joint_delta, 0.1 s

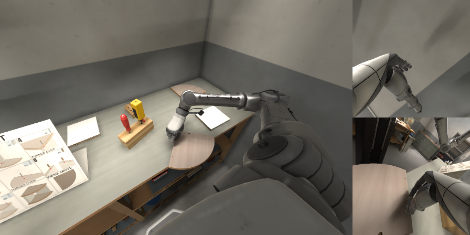R joints 31 69 -41 124 107 -69 -62, 441 -246 35, -2 6 -100, -34 94 6, 0, tips 18 40 123, 20 60 124, 7 48 73, -11 45 65. L joints 41 42 16 123 15 -86 9, 643 496 471, 69 32 -65, -68 -2 -73, 104, tips 9 10 133, 25 -112 135, 7 -113 135, -11 -113 131. Torso joints 710. Base. Head -33 45. Camera 123 -44 591, 59 -38 -71, -54 -84 0

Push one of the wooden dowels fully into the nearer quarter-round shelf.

R499499499499499501499500t500505499i501494497m500500499r500500499 Lt500500500m500500500 B500500500
